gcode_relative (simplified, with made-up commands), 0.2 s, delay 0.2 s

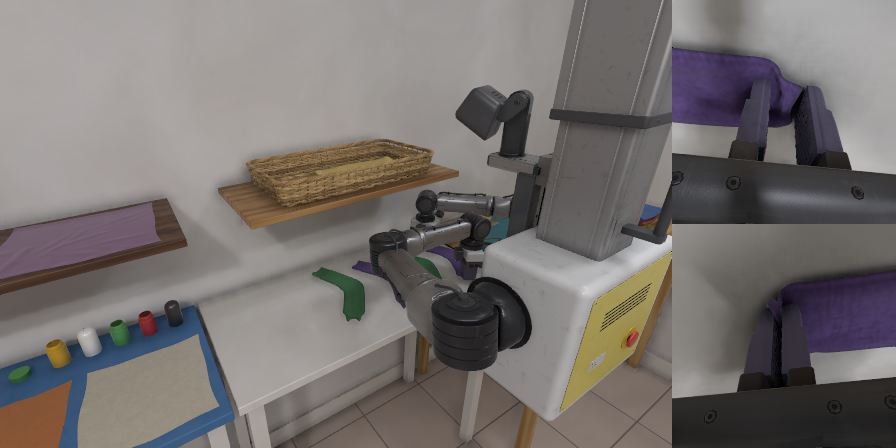R 622 -240 15, 0 0 -100, -92 -39 0, 3. L 386 -212 14, 1 0 -100, -84 54 0, 22. Base. Camera -268 648 664, 79 -45 -41, -51 -86 -4

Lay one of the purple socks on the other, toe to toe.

T1 G91 G1 X0.0 Y0.0 Z0.0 A0.0 B0.0 C0.0 S0.0
T2 G91 G1 X0.5 Y-0.1 Z-0.7 A0.0 B0.0 C0.0 S8.3
